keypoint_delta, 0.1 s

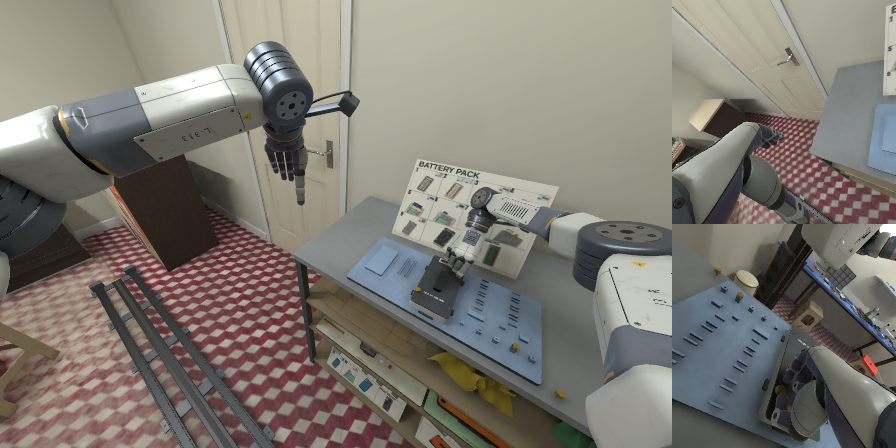R 378 517 468, -1 100 1, -66 0 -75, 8, tips 17 31 106, 18 63 107, 7 43 74, -10 40 66, -22 39 59. L -83 219 446, 0 100 0, 23 0 -97, 96, tips 15 12 123, 21 -106 124, 4 -106 125, -13 -107 122, -28 -104 102. Base. Camera 560, 0 58 81, 100 0 0

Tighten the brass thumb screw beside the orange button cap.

R500502501500501498503501496t500500500i500500500m500500500r500500500l500500500 L500500500
